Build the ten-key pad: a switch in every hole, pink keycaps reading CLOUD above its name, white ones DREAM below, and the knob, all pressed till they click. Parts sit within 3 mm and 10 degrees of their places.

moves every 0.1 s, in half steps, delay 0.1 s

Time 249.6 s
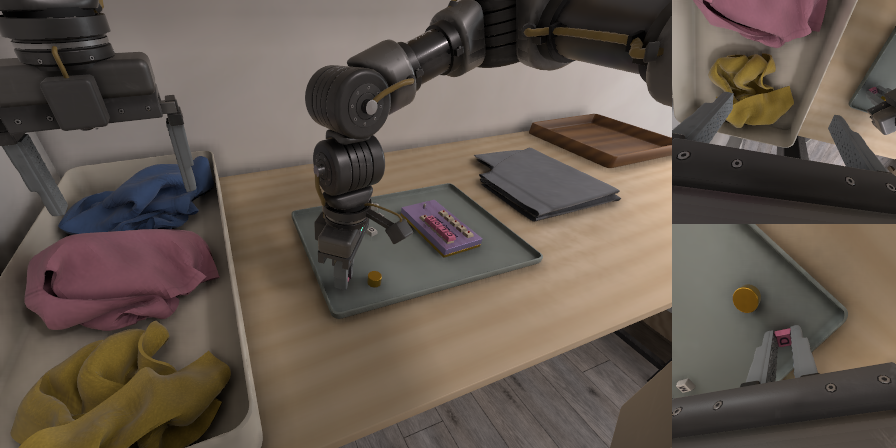C536 R505597351500600500468500405017e554503375 L446542326500600500591500541110e440461264

R542450540499420498500e560454506
R555462555499410498500e576464505
R565480563500406500500e579482501
R566490565500406500500
R568498564502406499500
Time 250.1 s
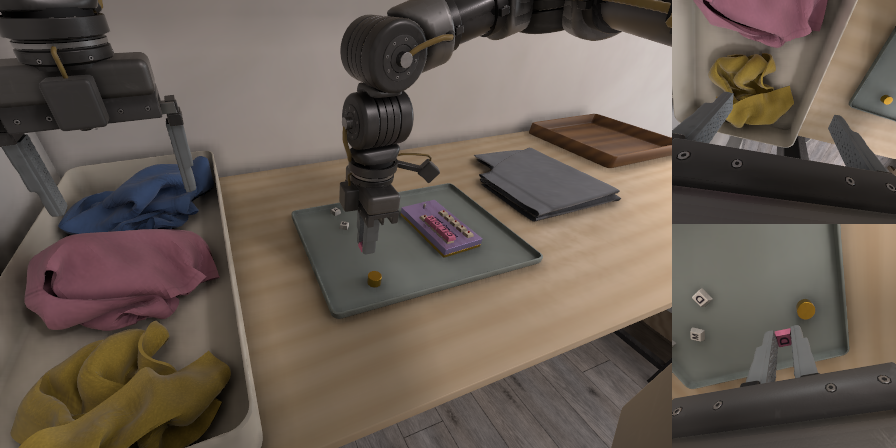C536 R515587362500600500534500406017e569494376 L446542326500600500591500541110e440461264

R567498566502404499500
R567500566502404499500
R567500566500404500500e566494490
R568500566500404500500
R568502566502406499500
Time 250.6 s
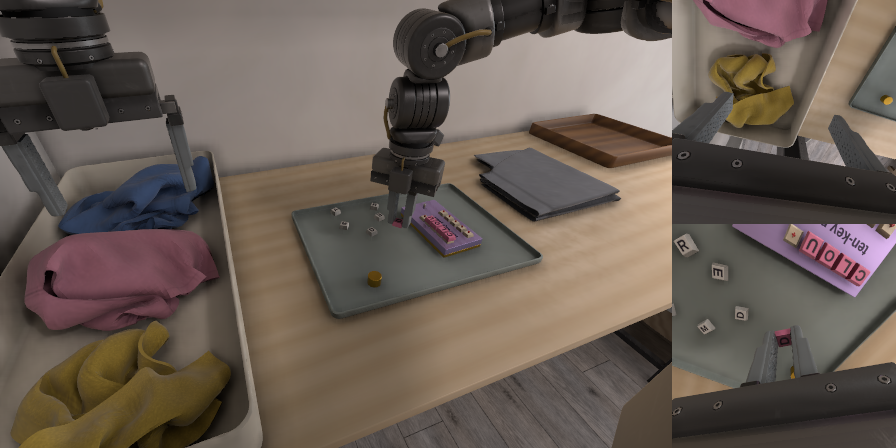C536 R532587378500600500592500461017e588494374 L446542326500600500591500541110e440461264

R560506560502414499500
R552512552502424499500
R535514536500440500500
R523516523500458500500
R511512509502478499500
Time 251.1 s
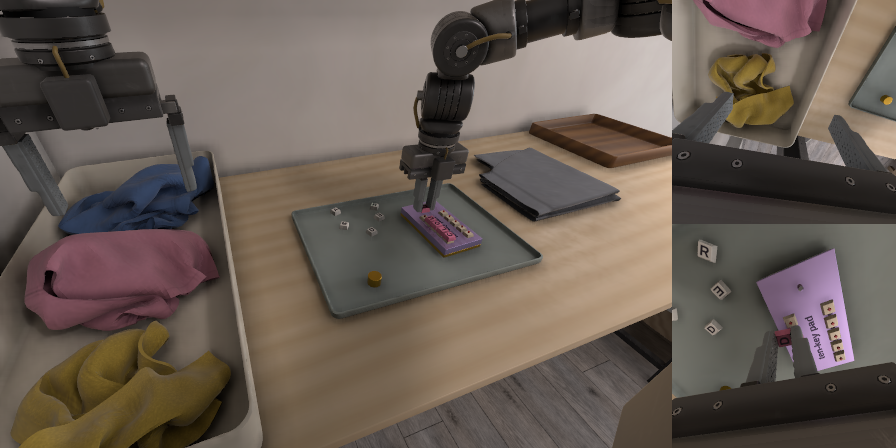C536 R546589392500600500596500528017e598495372 L446542326500600500591500541110e440461264

R503506503502492499500
hold
hold
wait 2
R499502498
R499508498
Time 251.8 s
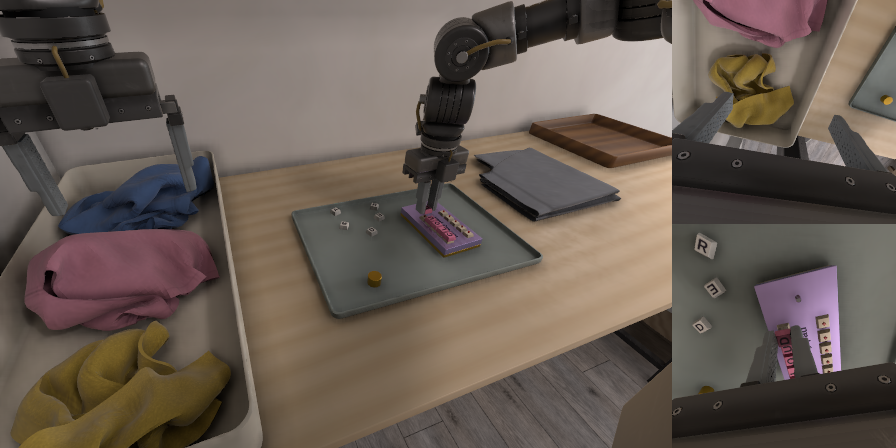C536 R548590394500600500593500538017e598495372 L446542326500600500591500541110e440461264

R499512498
R500514500
R500516500
R500518500
R500518500
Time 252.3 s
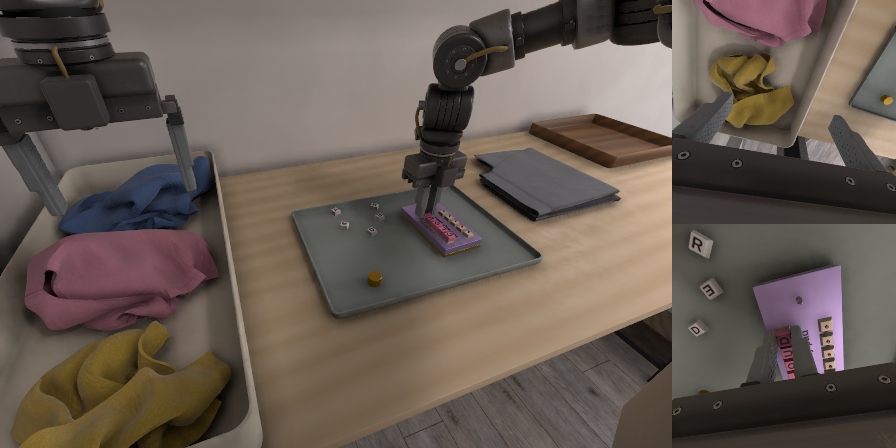C536 R548593393500600500593500538017e598497372 L446542326500600500591500541110e440461264

R502524499
R502524499
hold
hold
hold
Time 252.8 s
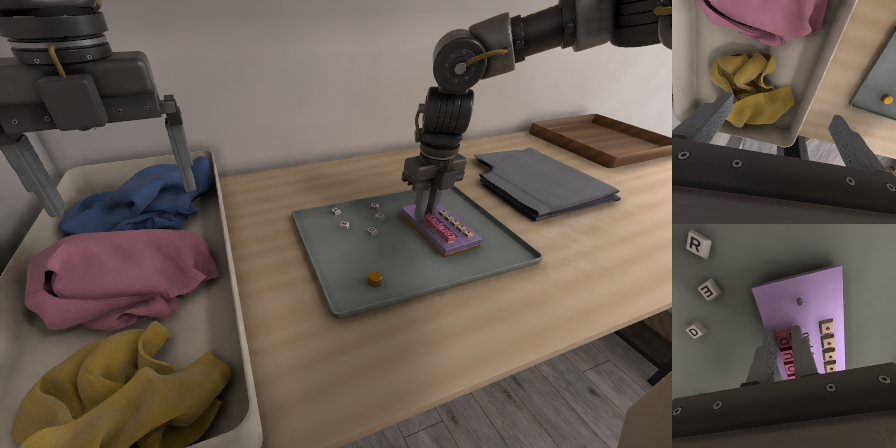C536 R548594394500600501593500538017e597497372 L446542326500600500591500541110e440461264

R502510499
R502500499498500501511
hold
hold
R500498500
R498494499
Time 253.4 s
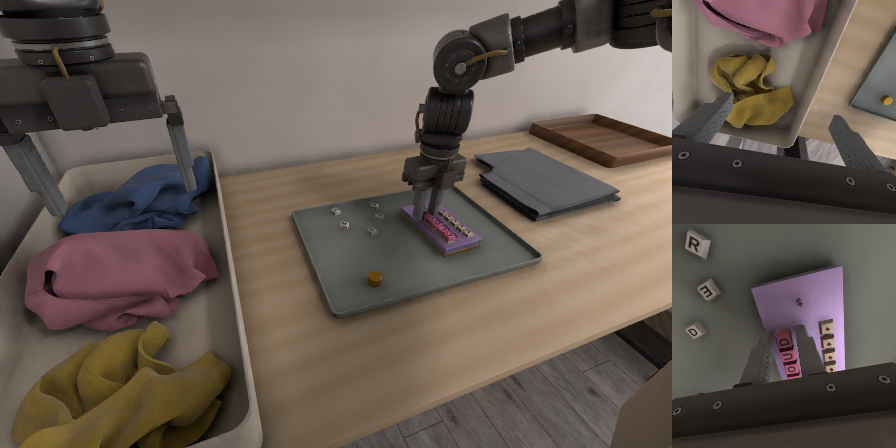C536 R548594394500600500593500538028e598497372 L446542326500600500591500541110e440461264

R496482499500506500500
R493470498500516500500
R476468494500536500500
R454476490500558500500
R436486487499578498500
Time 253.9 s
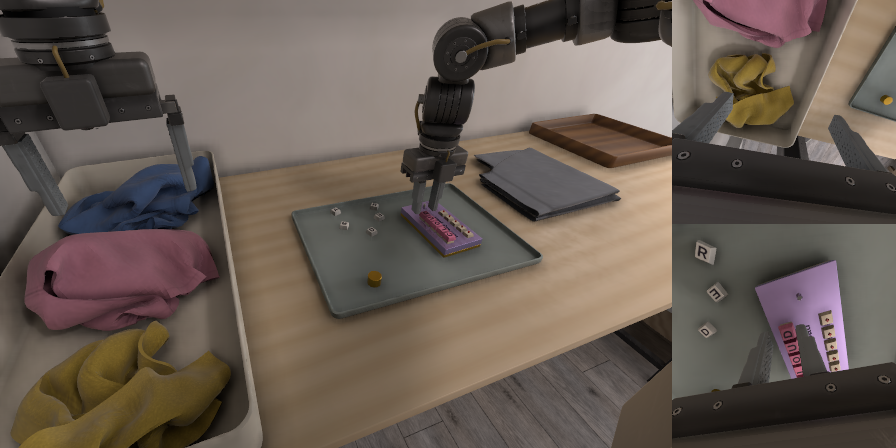C536 R546589393500600500596500526028e597496372 L446542326500600500591500541110e440461264

R427496485499588498500
R423506484500592500500
R427514485501590502500
R436520487501582502500
R447524490498574501500
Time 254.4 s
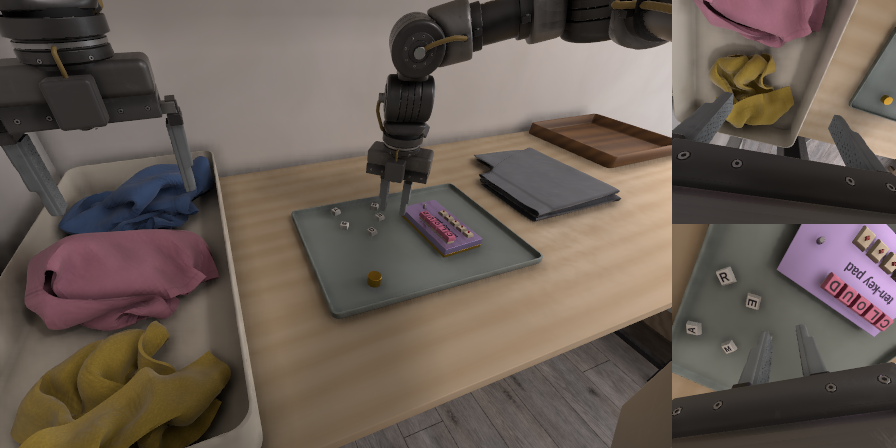C536 R528589390500600500589500455028e582497375 L446542326500600500591500541110e440461264

R465526493500556500500
R480524495500540500500
R491514498501522502500
hold
R502500499500500500500
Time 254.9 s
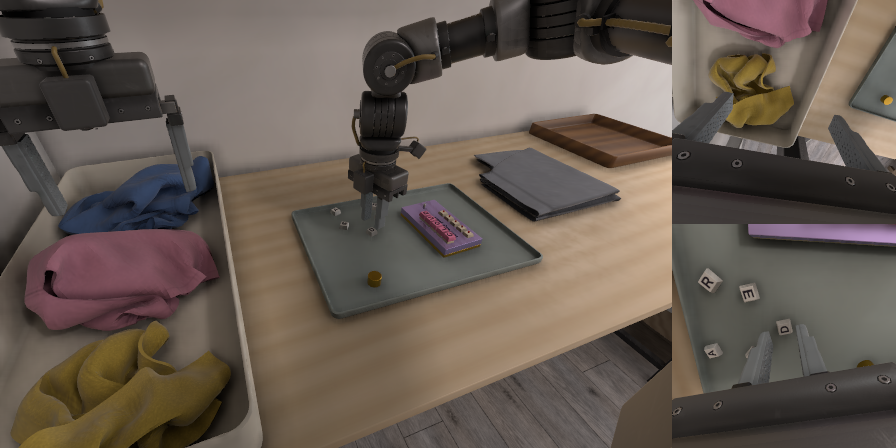C536 R520595388500600500561500421028e574502376 L446542326500600500591500541110e440461264

hold
hold
R500514500500498500500e496498501
R501528498
R501532498500498500500
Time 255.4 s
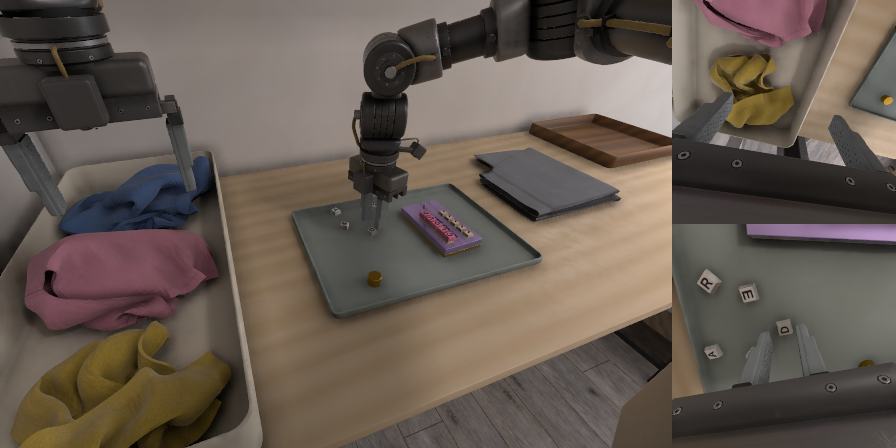C536 R520595388500600500561500421028e574502376 L446542326500600500591500541110e440461264

R502526499
R498514501
hold
hold
R502498499500500500472
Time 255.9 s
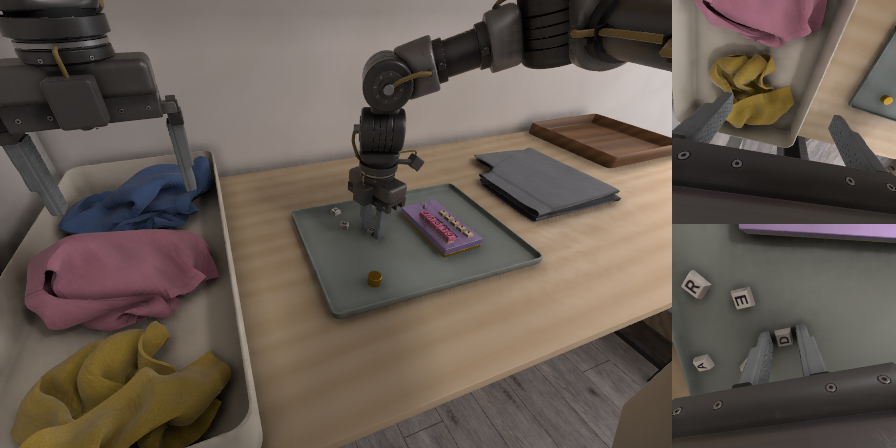C536 R520601388500600500562500422028e573504376 L446542326500600500591500541110e439461264

hold
R500500500
hold
hold
hold
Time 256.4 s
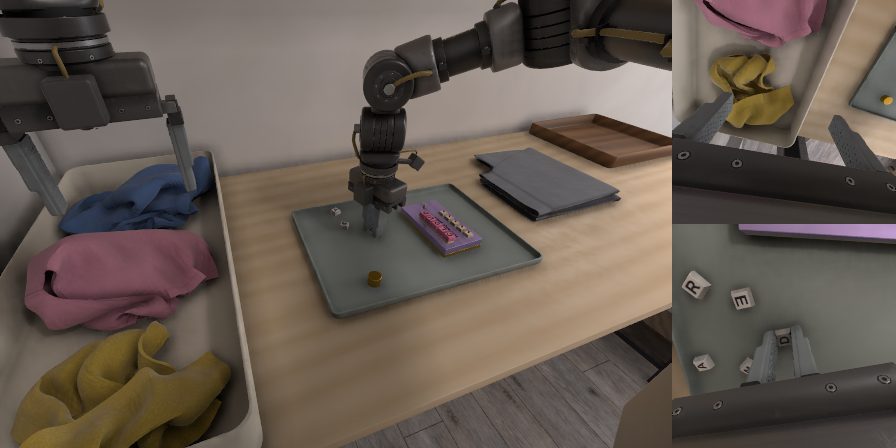C536 R520601388500600500562500422017e573504376 L446542326500600500591500541110e439461264

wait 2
R502480499500494500500
R508460498500484500500
R529440494500462500500
R559436488500440500500
R591448483500424500500
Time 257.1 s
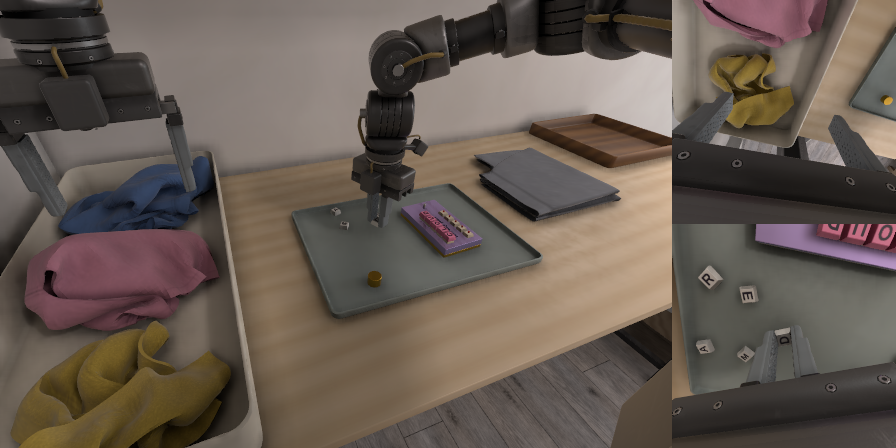C536 R524592387500600500575500434017e577500376 L446543326500600500591500541110e440461264

R615470480500416500500
R625488479499412498500
R625496477499410498500
R616502478499416498500
R598508481500428500500
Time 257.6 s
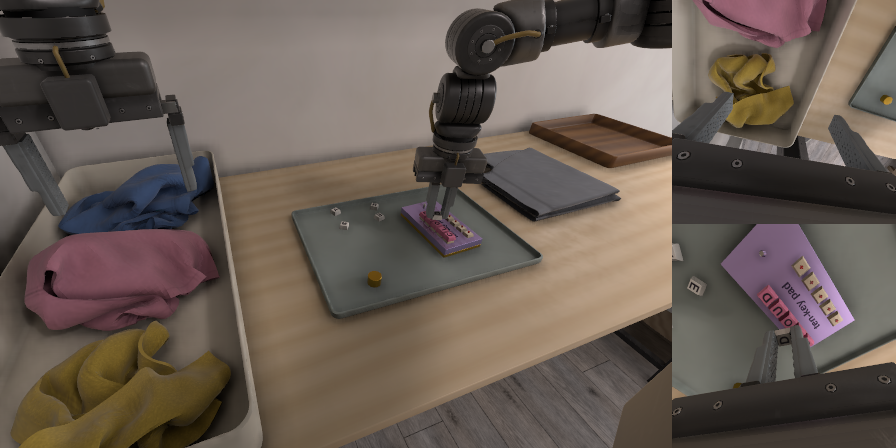C536 R553587382500600500600500502017e605498370 L446542326500600500591500541110e440461264

R571516488500446500500
R545520491500460500500
R522514496499478498500
hold
R500500500
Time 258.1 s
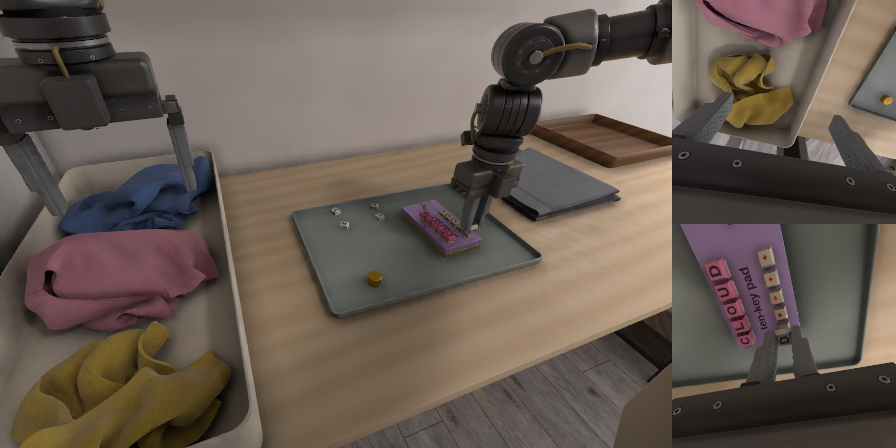C536 R566590380500600500592500538017e620502362 L446542326500600500591500541110e439461264

hold
hold
R500504500
R500510500
R500514500
R500514500
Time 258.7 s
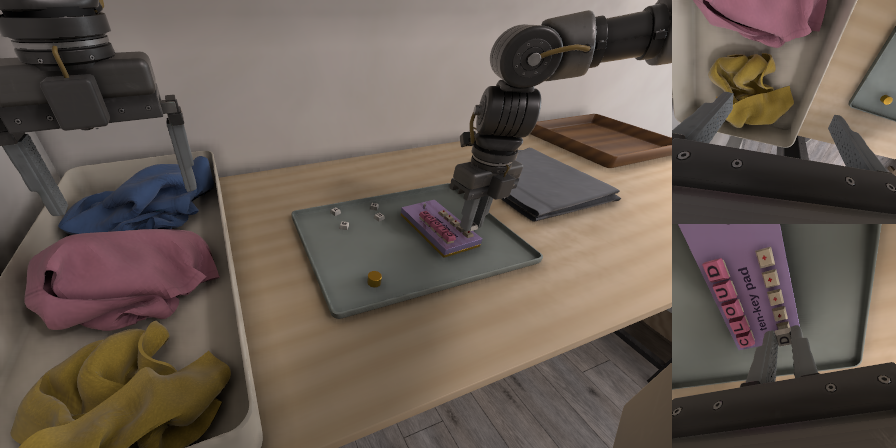C536 R566591380500600500593500538017e620502363 L446542326500600500591500541110e439461264

R500516500
R500518500
R500518500e496498501
R502524499e495498504
hold
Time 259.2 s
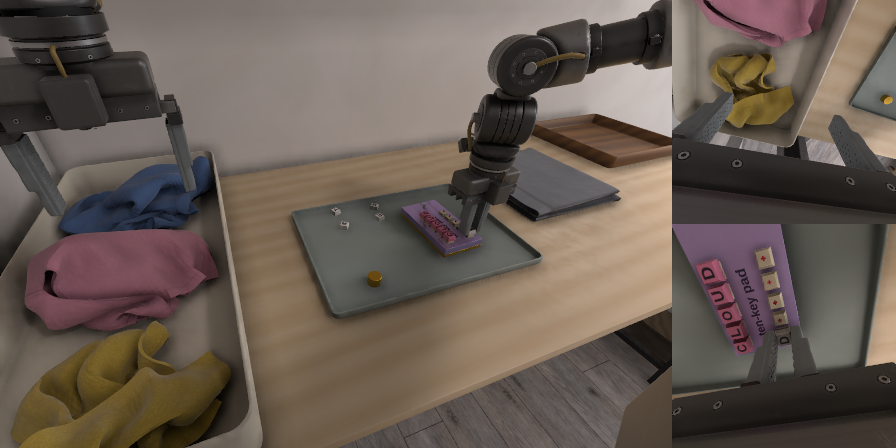C536 R566593380500600501593499538017e619502363 L446542326500600500591500541110e439461264

R502522499498500501500
hold
hold
hold
R502508499
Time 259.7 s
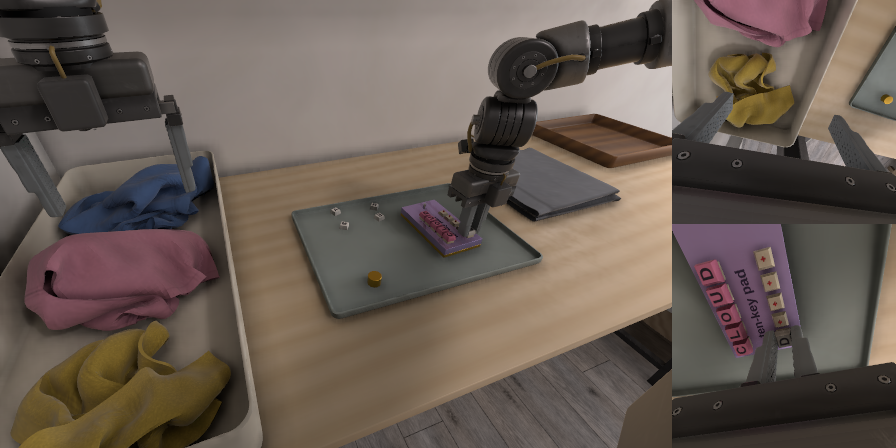C536 R566594380500600501593500538017e619502363 L446542326500600500591500541110e439461264

R502502499498500501511
R502500499
hold
hold
R499496498500502500500
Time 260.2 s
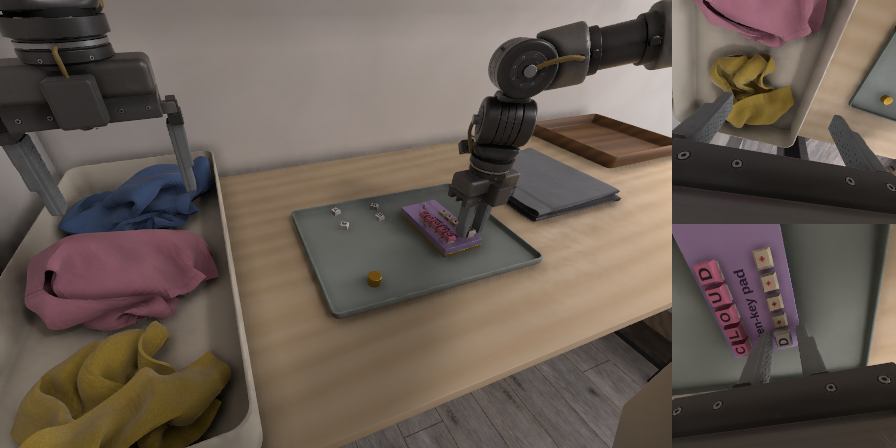C536 R566594380500600500593500538028e619502363 L446542326500600500591500541110e439461264

R496484501500508500500
R491470507500520500500
R478468517500540500500
R462472527500562500500
R446482538499578498500
